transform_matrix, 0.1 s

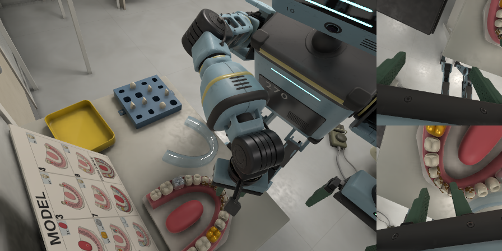R 521 81 99, -1 0 -100, 60 -80 -1, 36. L 462 274 224, 0 0 -100, 0 -100 0, 110. Base. Camera 788 126 644, -48 -38 -79, -73 67 12
right matrix: 0.803 0.596 -0.014 0.521 0.596 -0.803 -0.002 0.081 -0.012 -0.007 -1.000 0.099; gripper: 0.036
left matrix: 1.000 0.001 0.001 0.462 0.001 -1.000 0.000 0.274 0.001 0.000 -1.000 0.224; gripper: 0.110
base: 0.000 0.000 0.000

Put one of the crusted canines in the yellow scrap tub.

right matrix: 0.787 0.617 -0.002 0.533 0.617 -0.787 0.001 0.095 0.000 -0.002 -1.000 0.093
left matrix: 1.000 0.001 0.001 0.462 0.001 -1.000 0.000 0.273 0.001 0.000 -1.000 0.224
